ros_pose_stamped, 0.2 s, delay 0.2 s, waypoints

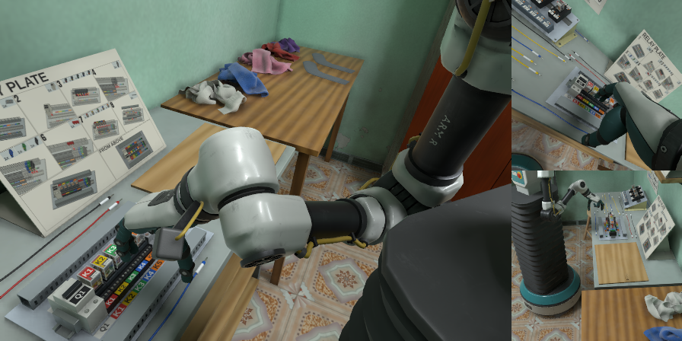R 297 -335 932, -1 -1 -100, 68 -73 0, 81, tips 14 -2 124, 24 95 125, 7 95 126, -10 40 66, -22 39 60. Base. Camera 339 -16 1322, -41 -71 -57, -90 43 11
pose: {position: {x: 0.2975, y: -0.3349, z: 0.9321}, orientation: {x: 0.931, y: 0.365, z: -0.004, w: 0.002}}
gripper: {position: 0.0814}
thumb: {thumb_x: 0.0144, thumb_y: -0.0017, thumb_z: 0.1244}
index: {index_x: 0.0235, index_y: 0.0946, index_z: 0.1254}
middle: {middle_x: 0.0066, middle_y: 0.0948, middle_z: 0.1256}
ring: {ring_x: -0.0100, ring_y: 0.0399, ring_z: 0.0659}
little: {little_x: -0.0215, little_y: 0.0393, little_z: 0.0596}
base: {forward: 0.0000, left: 0.0000, turn_left: 0.000}

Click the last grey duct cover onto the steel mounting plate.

finished: true
